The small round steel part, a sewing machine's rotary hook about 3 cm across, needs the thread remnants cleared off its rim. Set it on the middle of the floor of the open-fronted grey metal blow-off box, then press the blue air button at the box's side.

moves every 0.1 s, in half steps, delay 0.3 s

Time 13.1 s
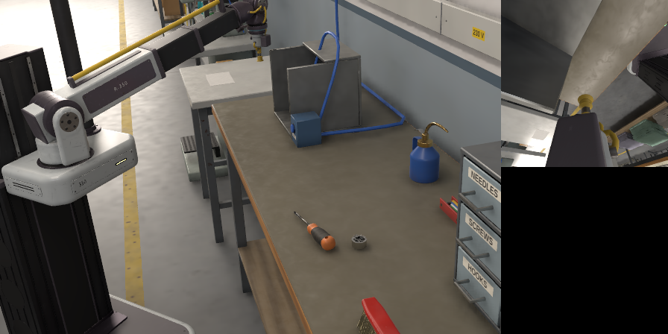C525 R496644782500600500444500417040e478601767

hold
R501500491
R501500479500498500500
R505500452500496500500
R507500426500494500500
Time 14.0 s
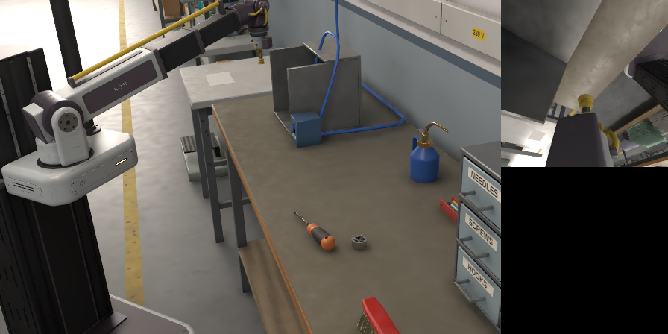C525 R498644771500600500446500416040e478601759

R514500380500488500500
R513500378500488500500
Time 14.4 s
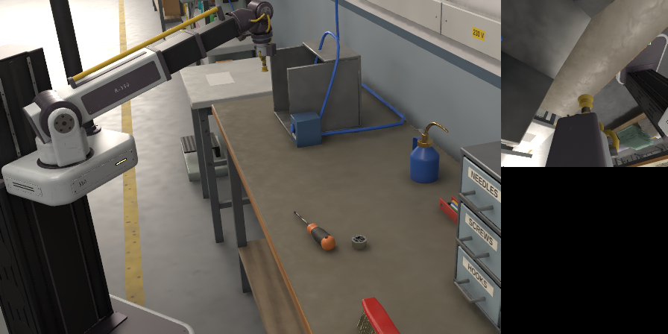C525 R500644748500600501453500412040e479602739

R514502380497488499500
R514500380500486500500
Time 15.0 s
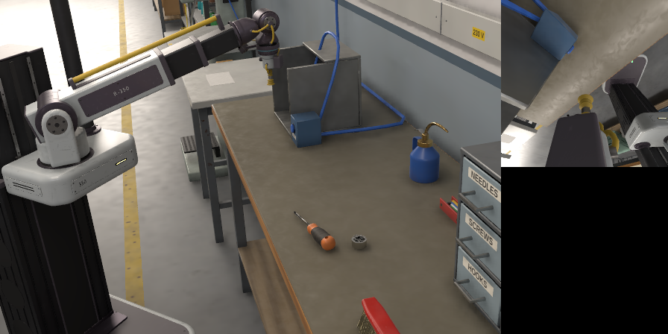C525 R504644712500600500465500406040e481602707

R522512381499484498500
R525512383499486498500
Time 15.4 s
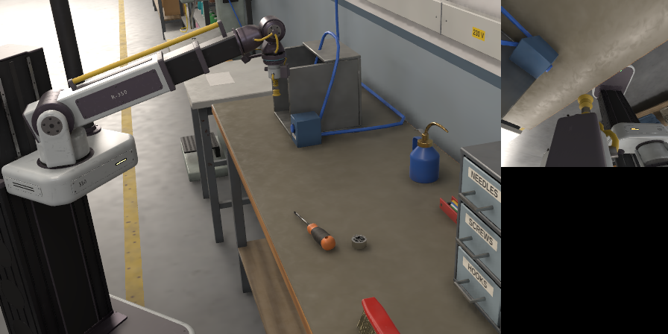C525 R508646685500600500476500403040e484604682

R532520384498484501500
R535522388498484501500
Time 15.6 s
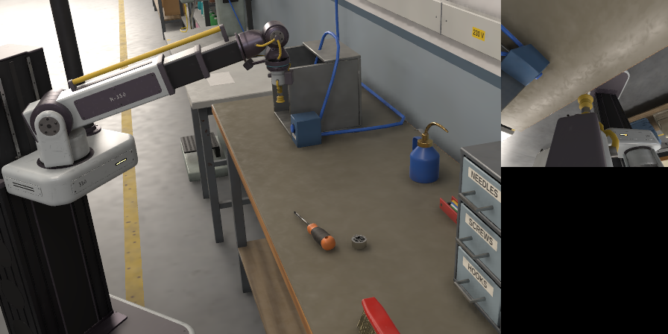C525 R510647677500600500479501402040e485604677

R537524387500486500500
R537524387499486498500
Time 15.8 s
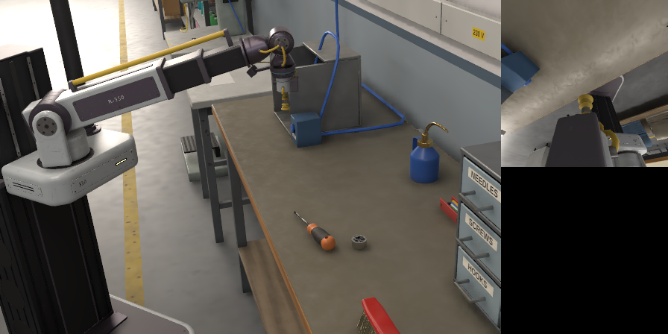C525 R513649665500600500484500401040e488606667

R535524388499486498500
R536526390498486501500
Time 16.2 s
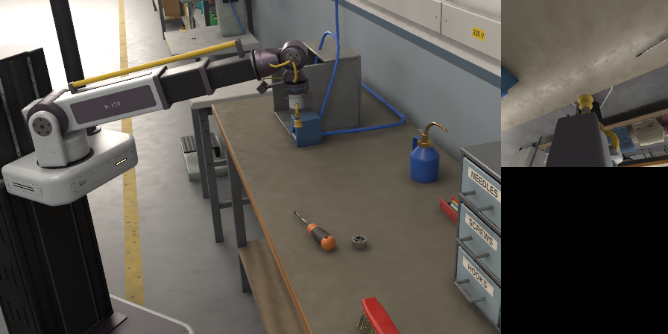C525 R520653642500600500495500400040e495609648

R537526387500488500500
R537526387500488500500
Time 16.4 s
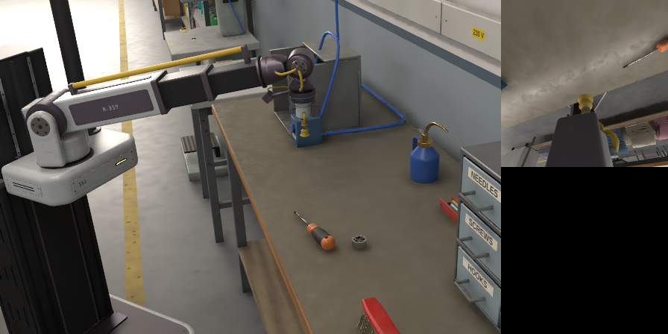C525 R524656631500600500499500400040e498611638

R535526388497488499500
R535528388497488499500
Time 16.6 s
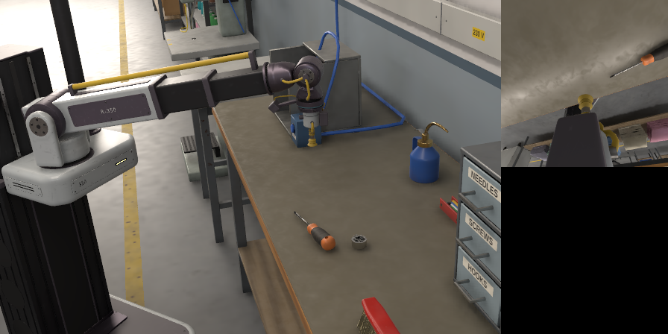C525 R527659620500600501504501400040e503613629

R534534390500490500500
R533536388500490500500
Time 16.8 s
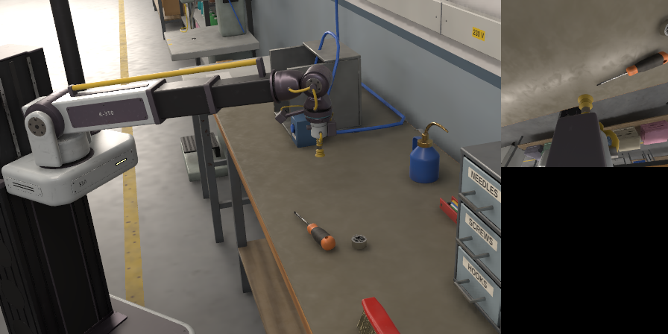C525 R532662606500600500509500400040e508617614

R531540389500492500500
R530544391498492501500
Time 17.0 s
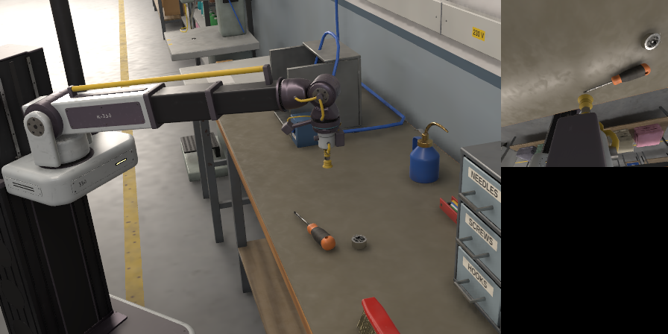C525 R535665595500600500513500401040e512619604

R528546398
R522544407
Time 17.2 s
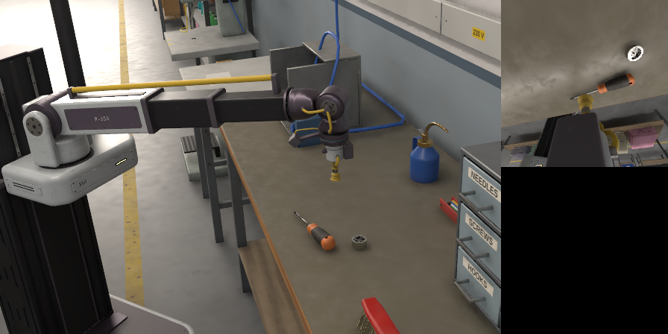C525 R538668587500600500515500401040e514621599

R516540421
R513534437
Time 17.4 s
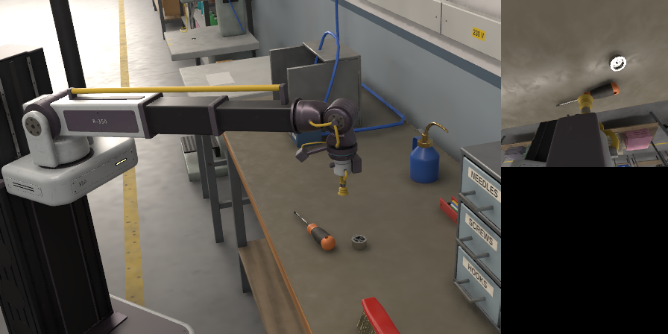C525 R540673576500600500518500402040e517625589

R510524455
R507516470
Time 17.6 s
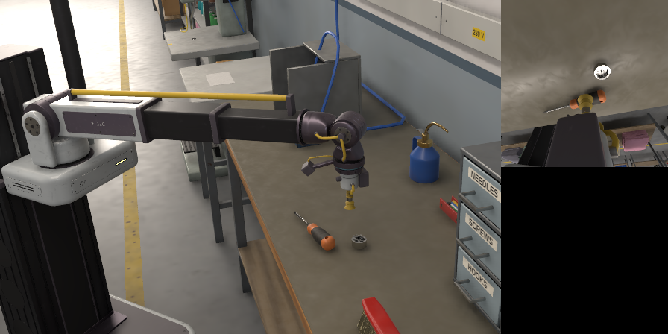C525 R543677567500600500518500402040e520629580

R504508486
R501502496
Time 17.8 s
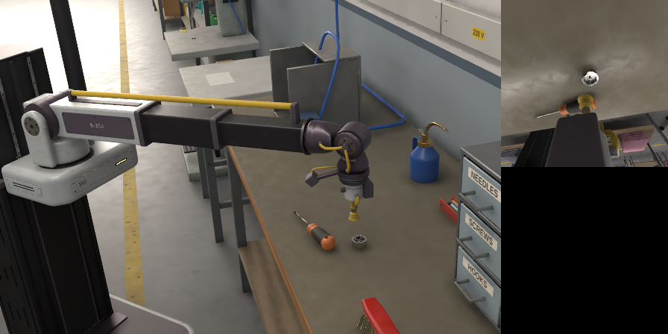C525 R544680561500600500518500402040e522632574

hold
hold
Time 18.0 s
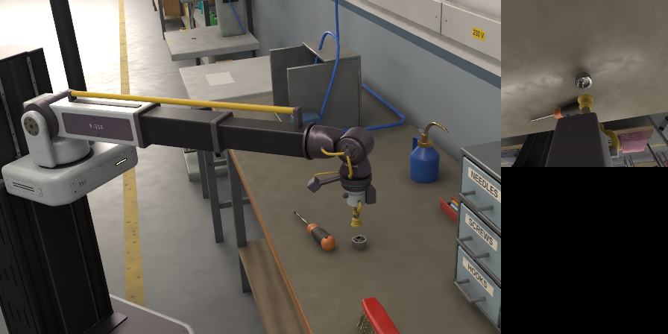C525 R544682559500600500518500402040e523633571

hold
R503510501
R503520503500498500460
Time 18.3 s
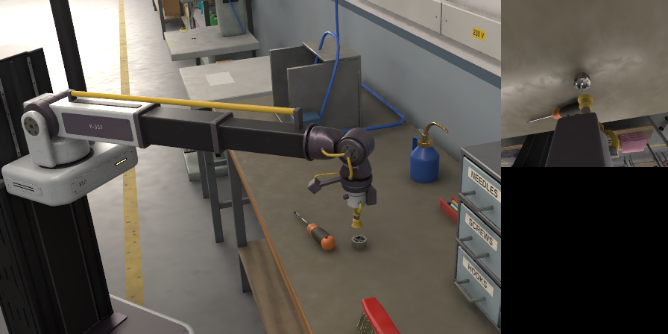C525 R544682559500600500518500402040e523634571

R504532505
R504538507
R504540505
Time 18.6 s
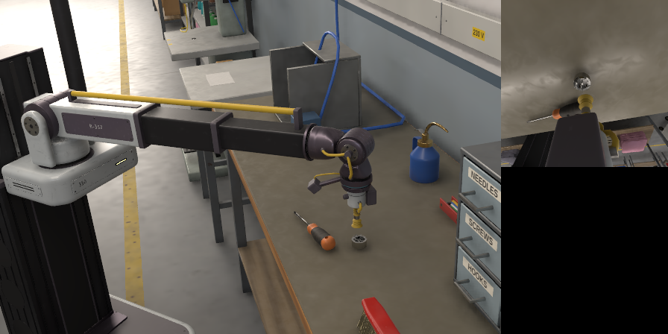C525 R545682559500600500518500402040e523634571

R503532503
R500520500
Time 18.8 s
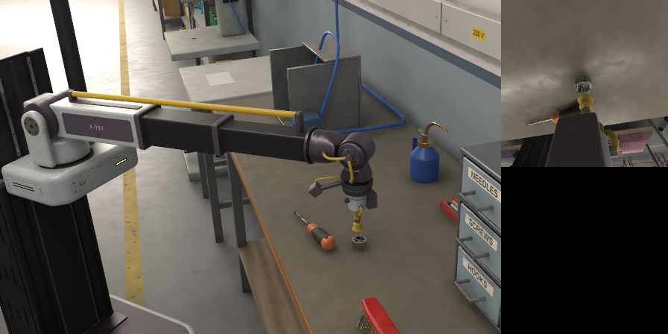C525 R545685559500600500519500402040e523637571

R500512500
hold
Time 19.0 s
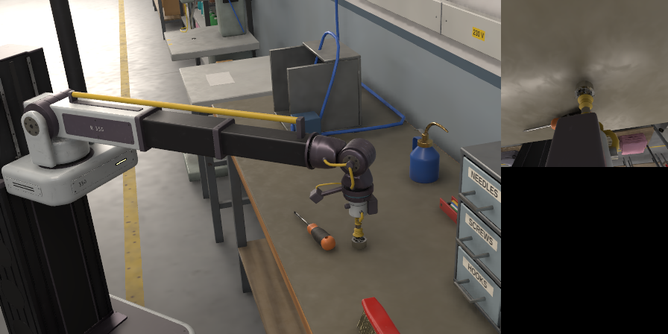C525 R545690560500600500519500402000e524642572

R500506500
hold
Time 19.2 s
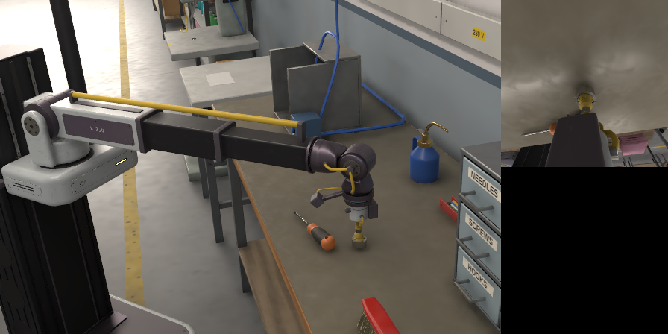C525 R545691560500600500519500402000e524643572

hold
R501494502
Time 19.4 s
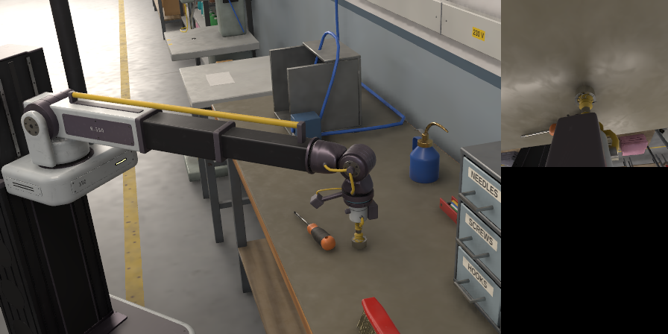C525 R545692560500600500519500402000e524643572

R498478507
R492456528
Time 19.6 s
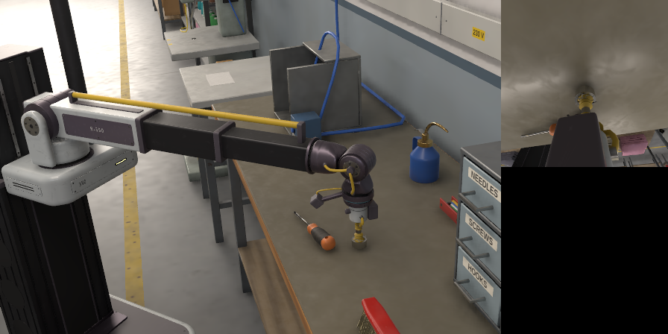C525 R545692560500600500519500402000e524643572

R483440552501500497500
R475444578
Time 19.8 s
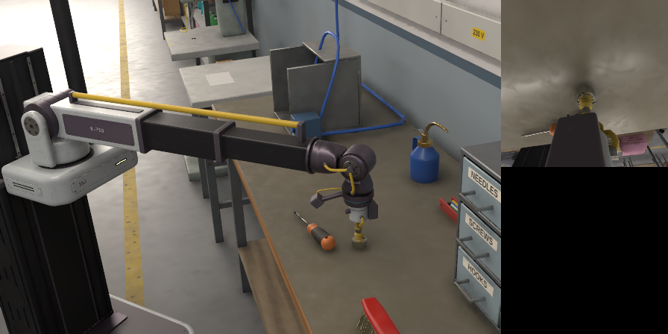C525 R546691560500600500519500402000e524643572

R470458596501502496500
R468474607501500496500
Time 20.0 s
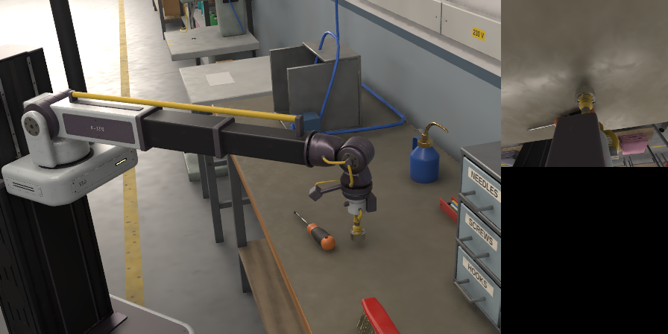C525 R545686563500600500519500402000e523639574

R467484612502500493500
R467492612502500493500
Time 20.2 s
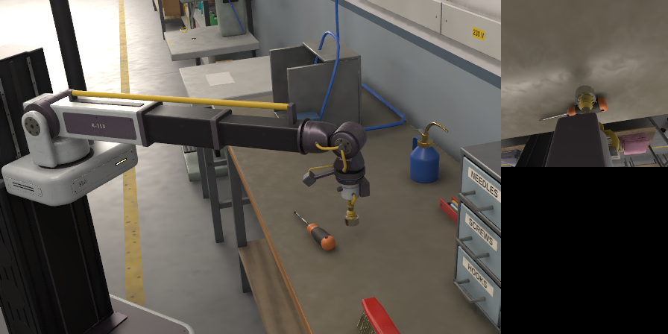C525 R542681571501600500519500402000e520634580

R467496612502500493500
R465498612502500493500
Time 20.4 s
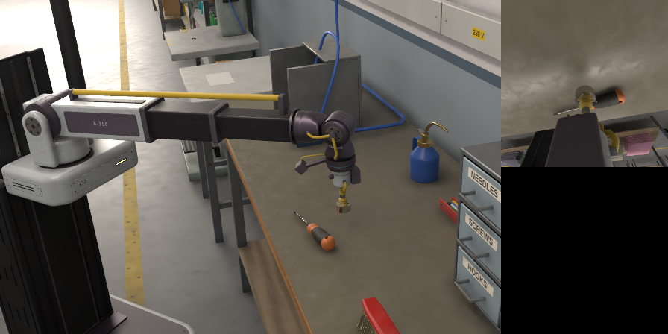C525 R539679582503600500519500402000e516631590

R466498614502500493500
R466498614503500491500
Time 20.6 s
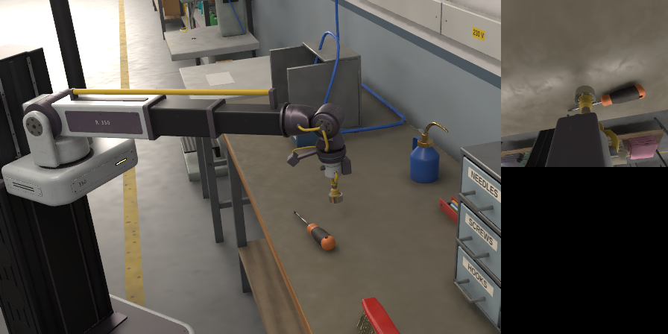C525 R535678596506600501519499402000e509631605

R465496612503500491500
R465496612501500491500
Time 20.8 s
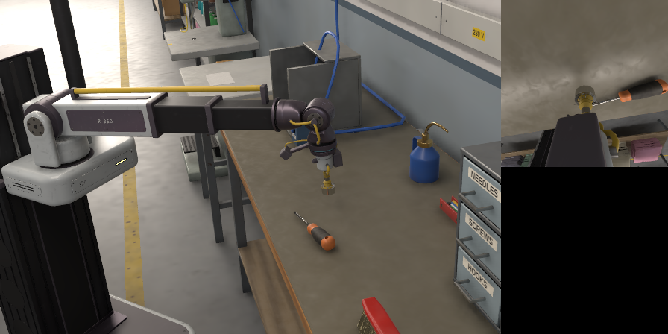C525 R532678604508600501518500402000e506631610

R466498614501500491500
R466498614501500491500
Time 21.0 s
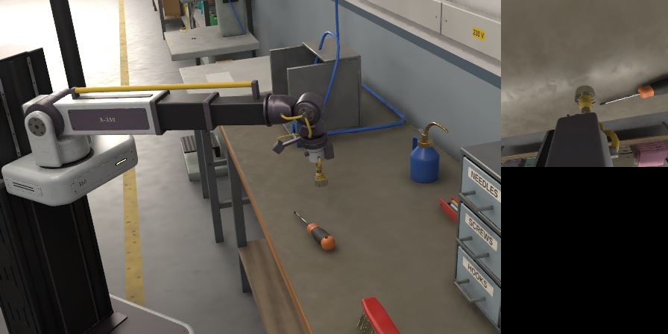C525 R529678616511599502519500402000e501631620

R467498612503500491500
R467496612503500491500
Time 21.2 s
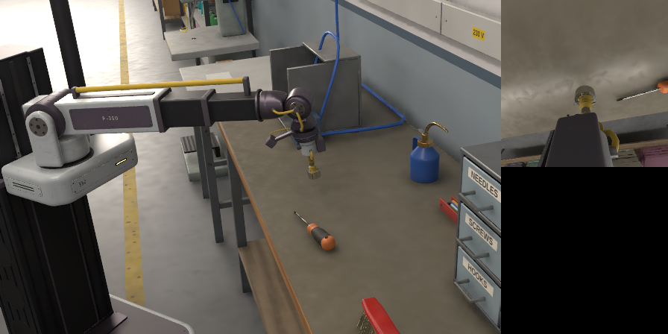C525 R525677630515599502518499402000e493631634

R467498612503500491500
R465498612504498492500
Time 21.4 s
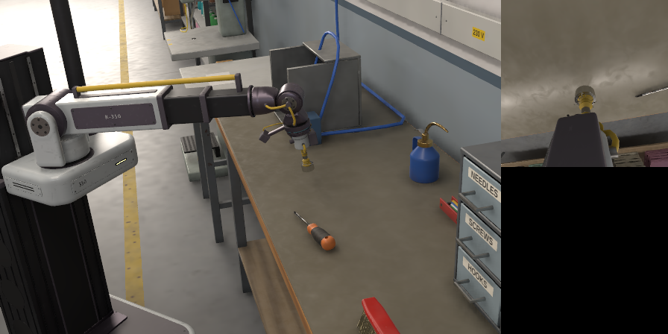C525 R522677638517599502518499402000e491631639

R465498612502498493500
R468498614501500491500
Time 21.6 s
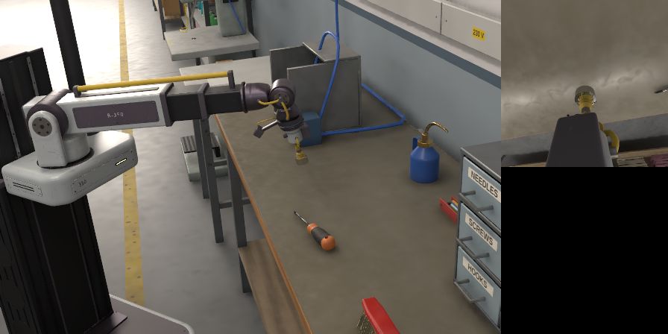C525 R519677649520598503518499402000e486631648

R468498614501500491500
R469500613504500492500
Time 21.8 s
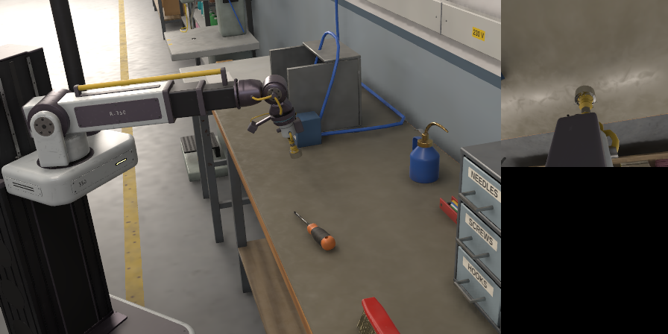C525 R515677664523597504519500402000e478631662

R469500613504500492500
R471500612502500493500
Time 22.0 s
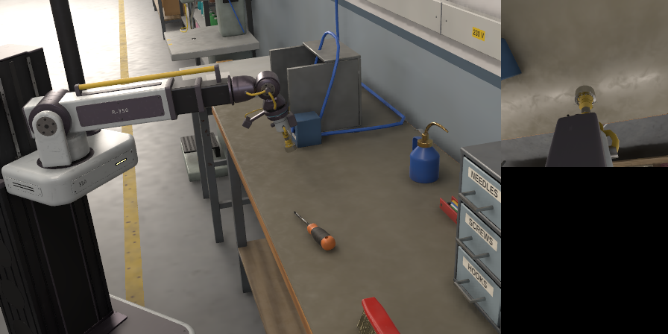C525 R512677672526597504519499402000e476631667

R472500614502500493500
R475502616502500493500
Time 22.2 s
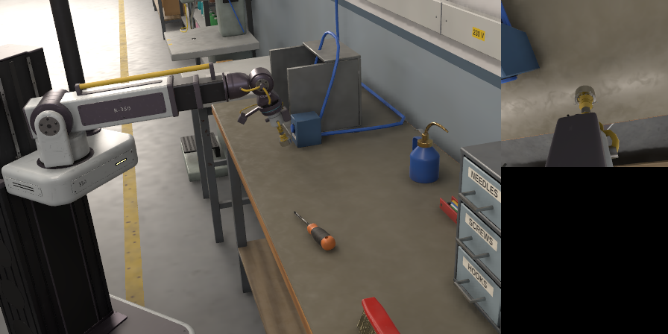C525 R508677686529596505519500402000e470632680

R476504615502500493500
R478504614503498495500
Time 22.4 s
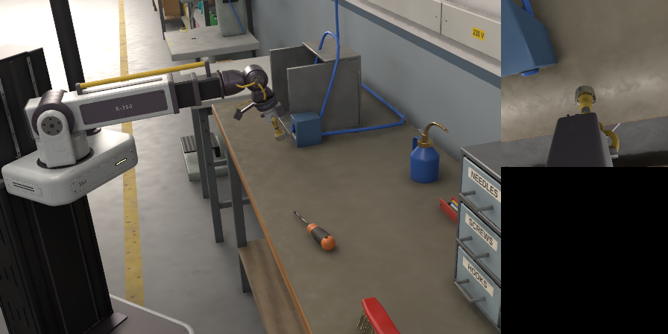C525 R506677695531595505519499402000e468632685

R483506615
R492508616501500497500
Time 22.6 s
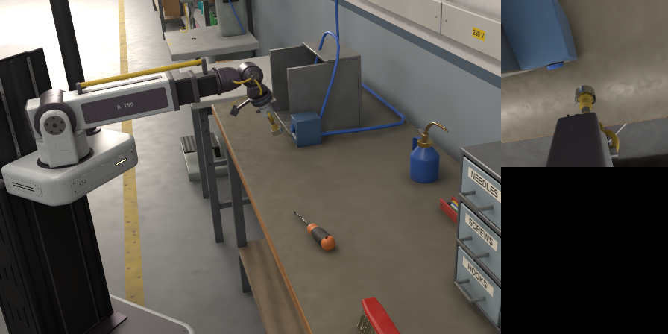C525 R504677706533594506518499402000e465632694

R504510616
R525510610
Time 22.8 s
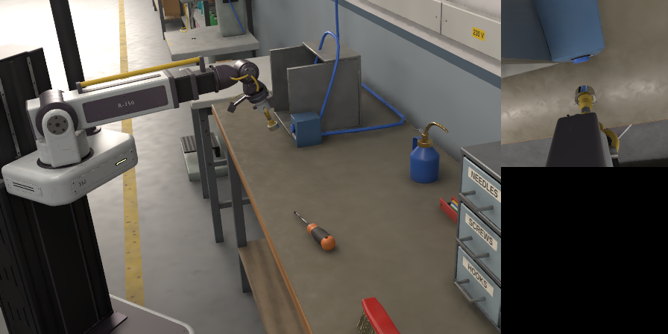C525 R501677721535594506519500402000e461633708

R545512605
R565514588
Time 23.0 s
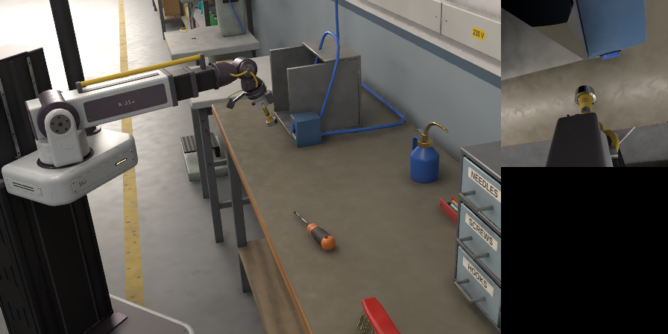C525 R501678729535593506519499402000e461634713

R579516573
R584516557
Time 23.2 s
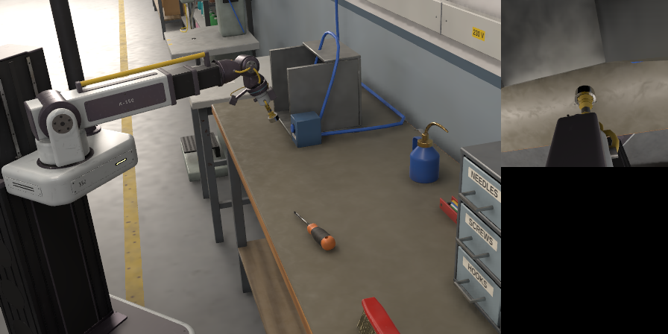C525 R504679740535593506519499402000e464635723

R580516545
R571516536
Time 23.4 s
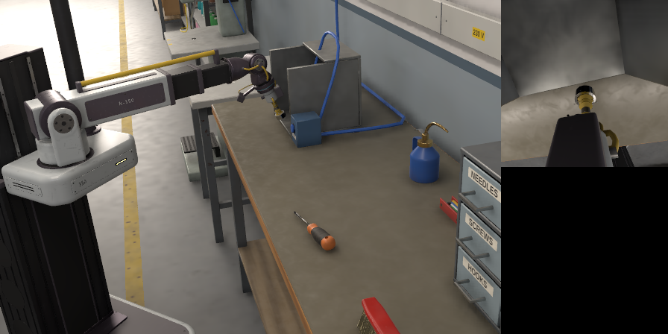C525 R511681749535593506519500402000e470636732

R560516529
R547518522
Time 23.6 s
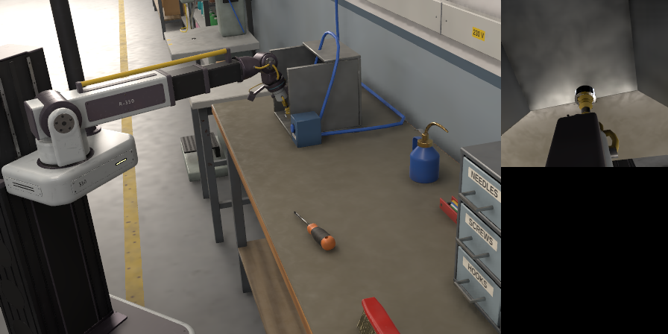C525 R519683754535593506519500402000e479637738

R535516516
R522514510
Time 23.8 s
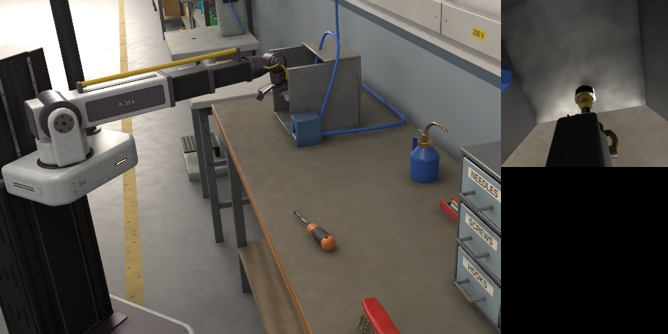C525 R526684758535593506519500402000e486638742

R511510503
R504506501
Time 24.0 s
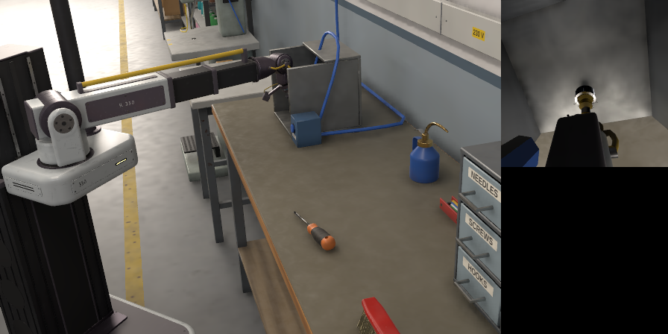C525 R531687760535593506519500402000e493641745

R502504499
hold
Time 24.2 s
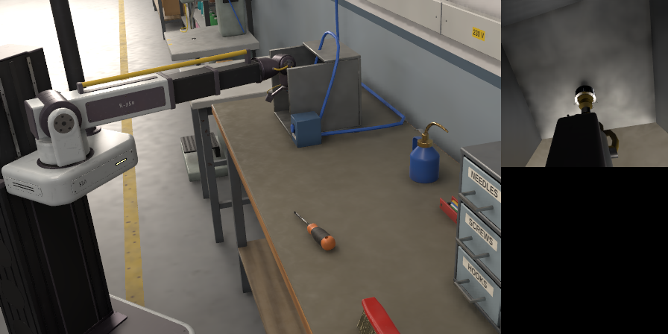C525 R533687761535593506519500402000e494641745

hold
R502504499500500500530
hold
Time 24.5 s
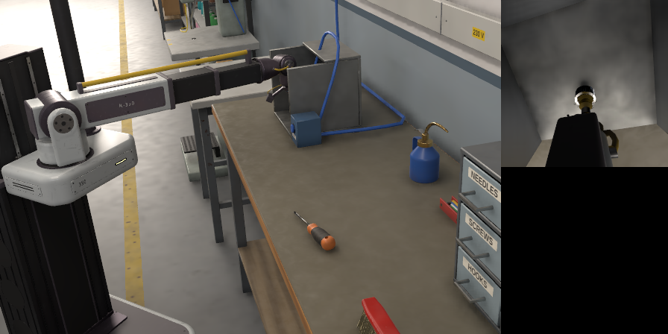C525 R533688761535593507519500402000e494642745

hold
hold
hold
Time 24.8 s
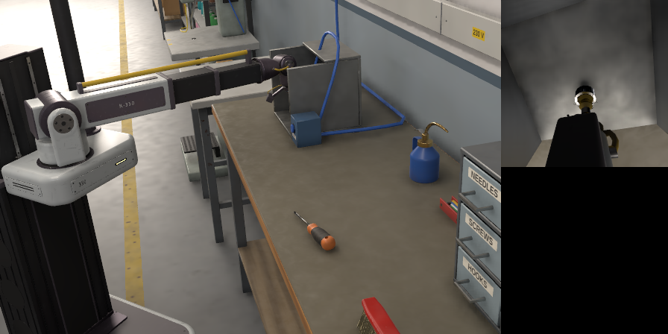C525 R533688761535593507519500402000e494642745

hold
R494496500
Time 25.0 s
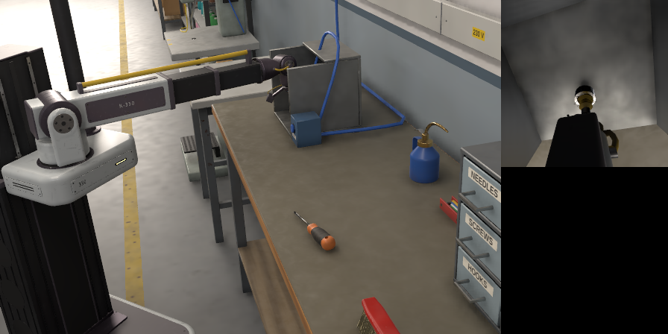C525 R533688761535593507519500402040e494642745

R486488496
R467480488501500496500
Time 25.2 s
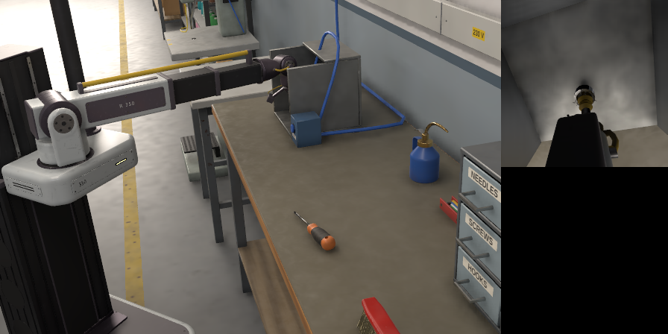C525 R533688761535593507519500402040e494642745

R441478475503500489500
R416478462504500480500
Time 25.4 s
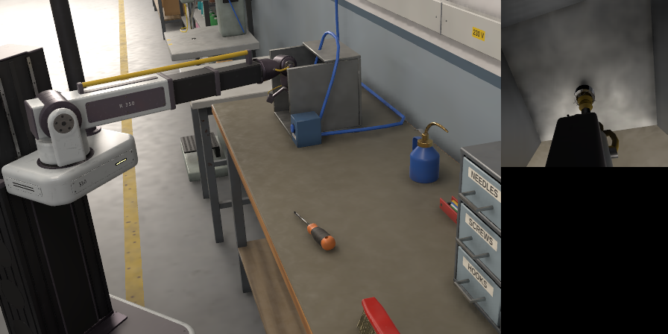C525 R533688761535593507519500402040e494642745

R402482452506500473500
R403488441506500467500
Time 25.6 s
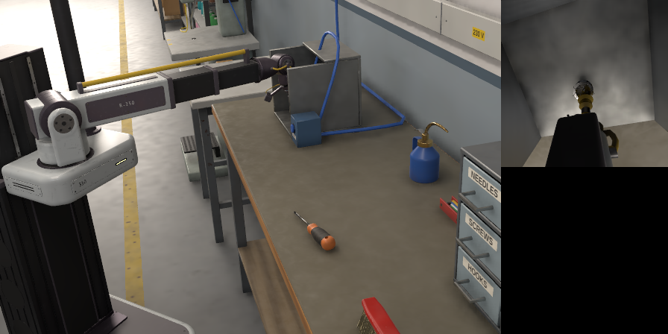C525 R530686760536593507519500402040e491641744

R409494429507500462500
R432500415508500461500
